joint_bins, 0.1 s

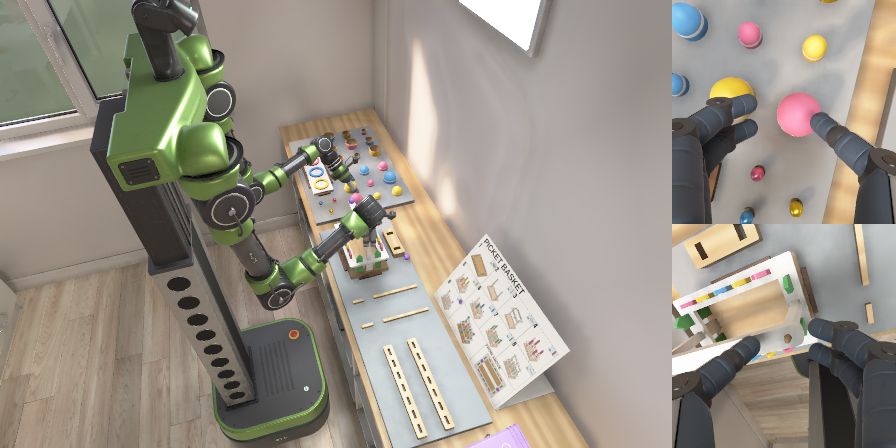R joints -16 3 113 40 -86 129, 476 -16 978, 4 15 -99, -26 -95 -16, 40, tips 0 -29 145, 12 28 146, -12 28 147. L joints 27 0 96 40 -85 60, 530 367 867, 45 18 -87, 16 -98 -12, 43, tips 0 31 145, 12 -30 146, -12 -29 146. Torso joints 707. Base. Camera 178 -983 2070, 13 69 -71, 96 -26 -7

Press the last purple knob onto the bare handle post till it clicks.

128 128 128 128 128 128 80 128 128 128 128 128 128 128 128 128 128 128 128 128 128 128 88 128 128 128 128 128 128 128 128 128 128 128 128 128
